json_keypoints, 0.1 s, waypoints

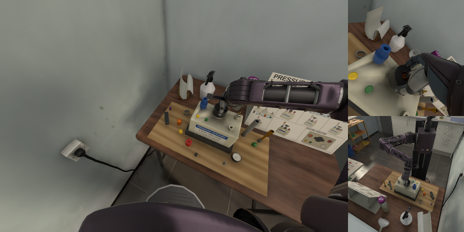R 496 -159 200, -1 0 -100, 97 -23 -1, 53, tips 12 7 104, 20 72 105, 5 73 105, -8 34 49, -18 33 44. Base. Camera 124 6 611, 59 8 -80, 12 -99 0
{"arm": {"points": [496.4, -158.8, 319.7, 459.9, -150.0, 200.0, 531.1, -167.2, 199.4], "thumb": [12.1, 7.0, 104.5], "index": [20.2, 72.4, 105.2], "middle": [5.3, 73.2, 105.2], "ring": [-7.8, 33.7, 49.1], "little": [-17.7, 33.5, 44.2]}, "base": [0.0, 0.0, 0.000]}

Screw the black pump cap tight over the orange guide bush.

{"arm": {"points": [496.0, -158.9, 320.2, 478.2, -135.0, 200.3, 512.7, -182.9, 200.1], "thumb": [13.8, 23.7, 102.5], "index": [19.1, 62.7, 104.6], "middle": [5.2, 63.2, 103.7], "ring": [-8.3, 34.6, 48.0], "little": [-17.5, 33.9, 43.5]}, "base": [0.1, 0.3, 0.000]}
